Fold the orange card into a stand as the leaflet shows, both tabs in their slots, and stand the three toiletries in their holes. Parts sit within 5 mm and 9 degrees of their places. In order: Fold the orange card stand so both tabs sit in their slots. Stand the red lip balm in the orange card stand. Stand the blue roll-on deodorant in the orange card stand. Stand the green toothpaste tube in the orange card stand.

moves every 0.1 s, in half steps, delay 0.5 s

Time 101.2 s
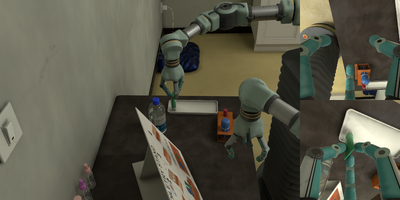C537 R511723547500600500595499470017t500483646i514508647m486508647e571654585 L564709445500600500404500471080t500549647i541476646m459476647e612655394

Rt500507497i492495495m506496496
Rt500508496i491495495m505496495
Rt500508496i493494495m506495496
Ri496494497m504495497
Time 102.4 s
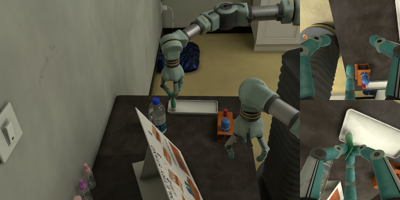C537 R511723547500600500595500470006t500486647i507506646m492505645e571654585 L564709445500600500404500471080t500549647i541476646m459476647e612655394

R567464458500494500500
R585468444500494500500
R599474434500494500500
R605476427500492500500t500509496m502494498
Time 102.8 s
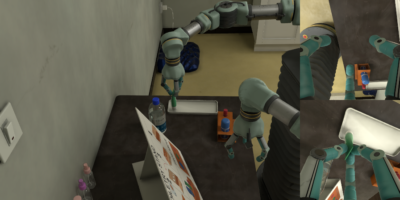C537 R513719546500600500596500470006t500486647i507506646m492505646e571651587 L564709445500600500404500471080t500549647i541476646m459476647e612655394

R607478427499492498500e500496492
R608478429499492498500e497500482
R608480429499492498500
R604480430500492500500
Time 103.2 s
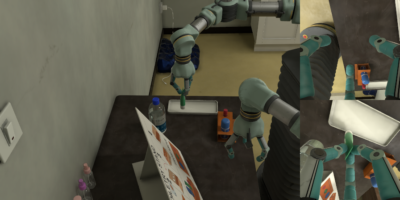C537 R526714537500600500597500474006t500486647i507505646m492505646e572647591 L564709445500600500404500471080t500549647i541476646m459476647e612655394

R599486434499492498500
R584492447
R565498459499496498500
R541504477
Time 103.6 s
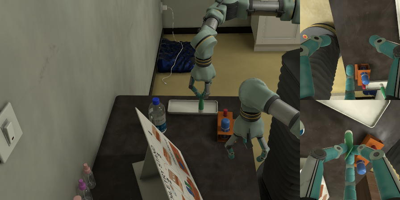C537 R544710524500600500598500478006t500486647i507505646m492505646e571646589 L564709445500600500404500471080t500549647i541476646m459476647e612655394

R521508487
R510504497
hold
R503498501
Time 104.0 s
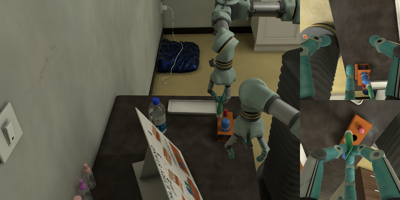C537 R559709514500600500598500482006t500486647i507505646m492505646e571646583 L564709445500600500404500471080t500549647i541476646m459476647e612655394

hold
hold
hold
Ri499494498
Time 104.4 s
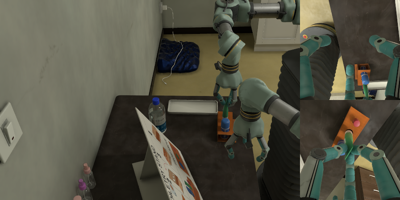C537 R562710512501600500598499483006t500486647i507505646m492505646e570647582 L564709445500600500404500471080t500549647i541476646m459476647e612655394

R501498502
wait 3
R501500504498504501500
R501504504496506499500
R504510505496508499500
R503514503497508499500
R503514503497506499500
R501510502
hold
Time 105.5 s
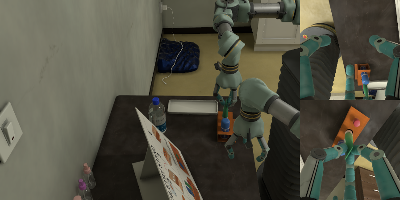C537 R561711512500600500598499482006t500486647i507505646m492505646e570648582 L564709445500600500404500471080t500549647i541476646m459476647e612655394

hold
hold
R503502501
R503508501
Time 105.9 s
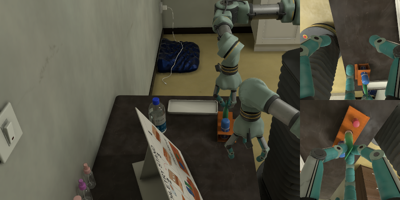C537 R562714512501600498597498477006t500486647i507505646m492505646e570650583 L564709445500600500404500471080t500549647i541476646m459476647e612655394

R503518503
R503526503
R503530503
R503530501
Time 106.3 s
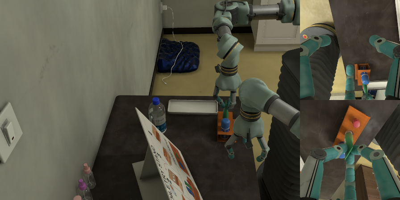C537 R562714512501600497597498477006t500486647i507505646m492505646e570651583 L564709445500600500404500471080t500549647i541476646m459476647e612655394

R501524502
R501520502
R501512502
R503506501
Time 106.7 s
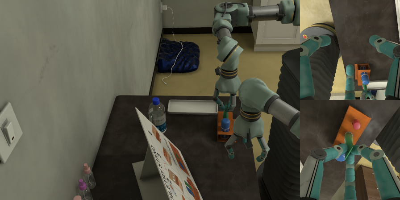C537 R562719512501600497597498477006t500486647i507505646m492505646e570654583 L564709445500600500404500471080t500549647i541476646m459476647e612655394

R503502501
hold
hold
Ri498495498m502495498
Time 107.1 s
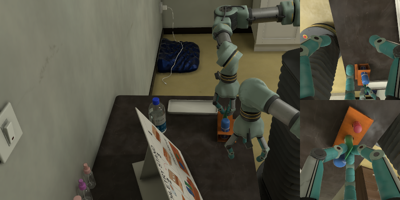C537 R562723512501600497597498477006t500486647i507505646m492505646e571656583 L564709445500600500404500471080t500549647i541476646m459476647e612655394

Rt500504498i500497499m501497499
Rt500499500i501500500m499500500
Rt500498500i502501500m498501500
Rt500497500i503502500m497501500
Rt500497500i504502500m496502500
Rt500493500i509504501m492504501
Rt500496500
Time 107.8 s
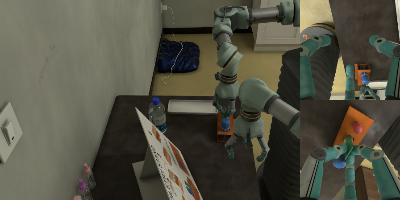C537 R562723512501600497597498477007t500484647i507505646m491505646e571657583 L564709445500600500404500471080t500549647i541476646m459476647e612655394

Rt500499500
hold
Rm499501500
R503496501i501500500
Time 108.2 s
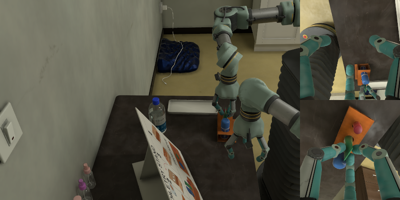C537 R562723512501600497597498477017t500480647i512508646m487508646e571657583 L564709445500600500404500471080t500549647i541476646m459476647e612655394

R503494501
R503488501
R503480501
R506464506
R514446510
R529428520
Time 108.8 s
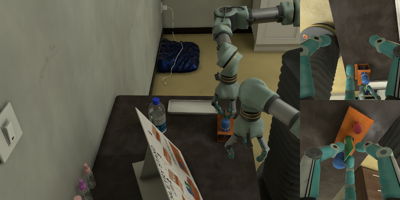C537 R562723512501600497597498477025t500479647i518510647m482510647e571657583 L564709445500600500404500471080t500549647i541476646m459476647e612655394

R546414527
R559410534
R563414539
R557432535
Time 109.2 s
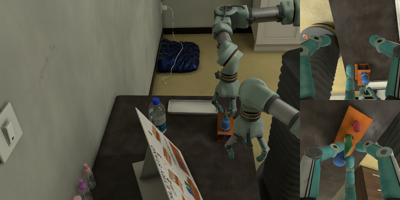C537 R562719512501600497597498477026t500479647i518510647m482510647e571653584 L564709445500600500404500471080t500549647i541476646m459476647e612655394

R542450527
R526470517
hold
R506494505
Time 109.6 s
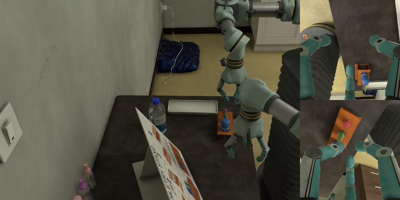C537 R570705517501600497597498477026t500479647i518510647m482511647e572644589 L564709445500600500404500471080t500549647i541476646m459476647e612655394

hold
hold
hold
hold
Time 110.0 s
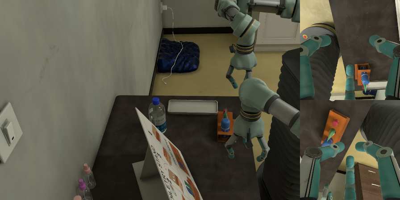C537 R576697521501600497597498477026t500479647i518510647m482511647e573640593 L564709445500600500404500471080t500549647i541476646m459476647e612655394

hold
hold
hold
hold
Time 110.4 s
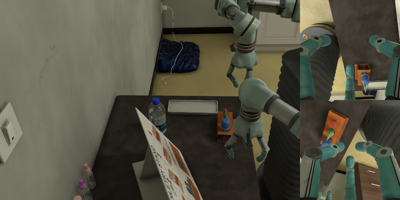C537 R577697521501600497597498477026t500479647i518510647m482511647e573640593 L564709445500600500404500471080t500549647i541476646m459476647e612655394

hold
hold
hold
hold
